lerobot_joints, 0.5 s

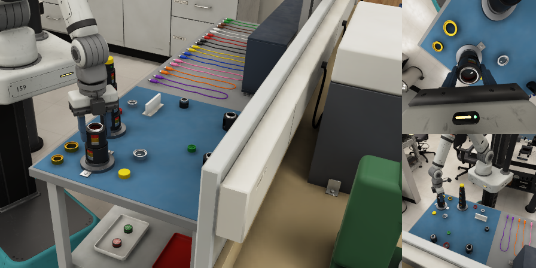R joints 4 32 115 0 32 -166, 535 -34 94, 0 0 -100, 30 95 0, 51. Torso joints 544. Base. Camera 1400 -607 732, -56 64 -52, 72 69 6
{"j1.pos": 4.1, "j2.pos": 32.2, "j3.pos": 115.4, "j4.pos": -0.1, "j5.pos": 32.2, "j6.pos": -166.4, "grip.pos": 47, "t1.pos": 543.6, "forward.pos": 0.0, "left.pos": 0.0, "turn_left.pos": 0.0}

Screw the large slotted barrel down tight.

{"j1.pos": 4.1, "j2.pos": 32.2, "j3.pos": 115.4, "j4.pos": -0.1, "j5.pos": 32.3, "j6.pos": -102.7, "grip.pos": 36, "t1.pos": 543.6, "forward.pos": 0.3, "left.pos": 0.0, "turn_left.pos": 0.0}
